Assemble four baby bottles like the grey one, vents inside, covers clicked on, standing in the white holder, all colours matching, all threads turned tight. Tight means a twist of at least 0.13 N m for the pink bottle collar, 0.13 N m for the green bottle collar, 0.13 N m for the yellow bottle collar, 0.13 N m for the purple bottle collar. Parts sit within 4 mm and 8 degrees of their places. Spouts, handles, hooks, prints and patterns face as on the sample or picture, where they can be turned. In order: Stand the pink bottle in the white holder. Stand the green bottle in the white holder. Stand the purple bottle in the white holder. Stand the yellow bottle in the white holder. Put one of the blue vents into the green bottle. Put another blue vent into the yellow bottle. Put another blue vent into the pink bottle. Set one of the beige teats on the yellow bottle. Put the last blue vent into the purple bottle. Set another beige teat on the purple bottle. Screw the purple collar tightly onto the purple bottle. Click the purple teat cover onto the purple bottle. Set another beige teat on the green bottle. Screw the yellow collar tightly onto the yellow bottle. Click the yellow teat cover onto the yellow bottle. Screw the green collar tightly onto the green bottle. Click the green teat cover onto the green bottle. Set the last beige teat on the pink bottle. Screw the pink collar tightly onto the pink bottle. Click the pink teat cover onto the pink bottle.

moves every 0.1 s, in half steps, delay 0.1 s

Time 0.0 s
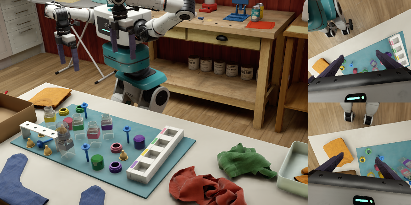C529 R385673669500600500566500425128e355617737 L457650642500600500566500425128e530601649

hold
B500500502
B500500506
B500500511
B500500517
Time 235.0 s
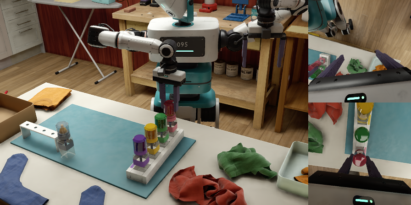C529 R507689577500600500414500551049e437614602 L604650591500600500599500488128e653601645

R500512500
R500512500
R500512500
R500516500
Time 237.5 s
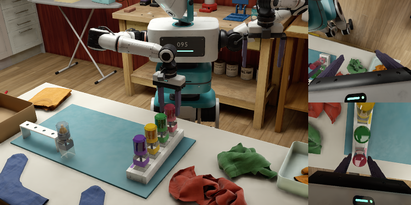C529 R507693577500600500414500551063e437616601 L604650591500600500599500488128e653601645

R500458500
R497440500
R495432503e497464519
R482442508
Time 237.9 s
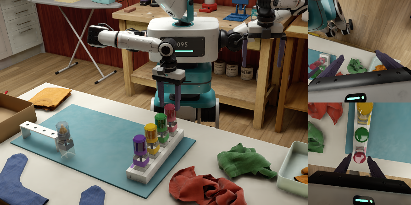C529 R507685577500600500414500551063e437613603 L604650591500600500599500488128e653601645

R468456515
R450474520
R438486525
R442494524
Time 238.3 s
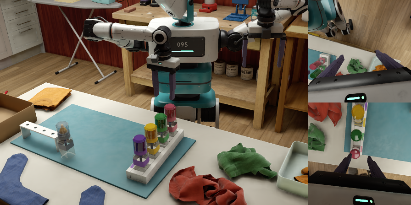C529 R500675580500600500414500551063e431608608 L604650591500600500599500488128e653601645

R454496519
R475498510
R493500505
hold
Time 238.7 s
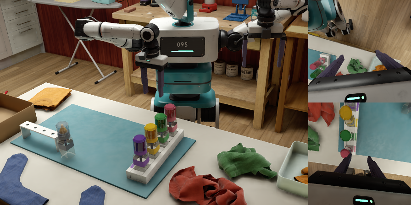C529 R491674584500600500414500551063e422609614 L604650591500600500599500488128e653601645

hold
hold
hold
hold
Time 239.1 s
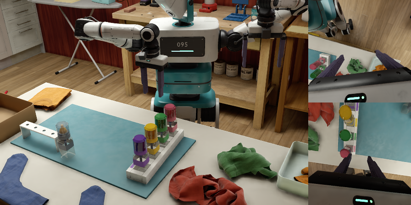C529 R491674584500600500414500551063e422609614 L604650591500600500599500488128e653601645

hold
hold
hold
hold
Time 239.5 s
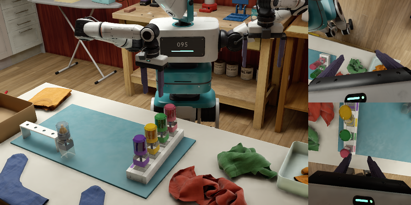C529 R491674584500600500414500551063e422609614 L604650591500600500599500488128e653601645

hold
hold
hold
hold
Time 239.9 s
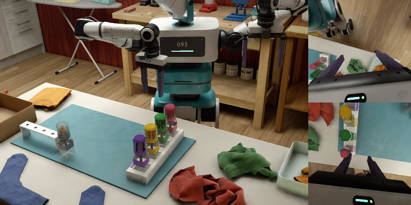C529 R491674584500600500414500551063e422609614 L604650591500600500599500488128e653601645

done
